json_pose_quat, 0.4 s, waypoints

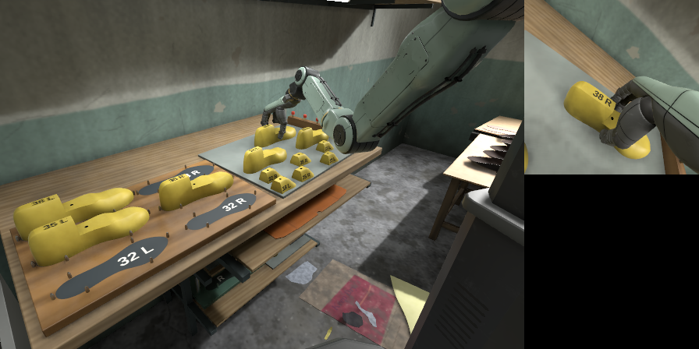R 760 59 39, -1 0 -100, 87 48 0, 43, tips 20 25 148, 31 86 150, 8 88 150, -13 49 78. Base. Camera -256 448 444, 83 -28 -48, -31 -95 2
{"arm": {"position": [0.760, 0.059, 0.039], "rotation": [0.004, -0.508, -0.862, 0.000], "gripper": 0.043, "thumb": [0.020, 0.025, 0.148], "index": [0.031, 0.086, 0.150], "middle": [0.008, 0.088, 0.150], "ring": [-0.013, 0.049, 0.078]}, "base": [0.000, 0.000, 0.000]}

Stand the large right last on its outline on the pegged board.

{"arm": {"position": [0.759, 0.060, 0.083], "gripper": 0.028, "thumb": [0.023, 0.061, 0.137], "index": [0.029, 0.065, 0.144], "middle": [0.007, 0.069, 0.143], "ring": [-0.013, 0.049, 0.074]}}
